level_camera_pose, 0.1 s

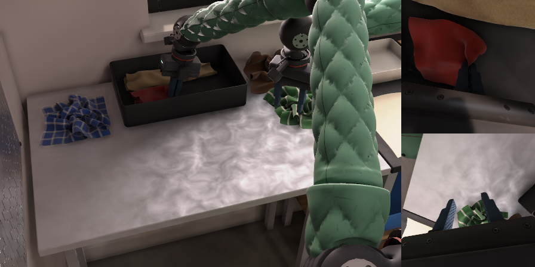R 225 799 1031, 1 100 0, -88 0 47, 50. L -82 908 1222, -24 97 -7, 93 25 28, 4. Camera 943, 0 66 75, 100 0 0
R556700508501600500412500547050 L479727556476597493593525528004

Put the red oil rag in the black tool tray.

L480728556477597493593524528001
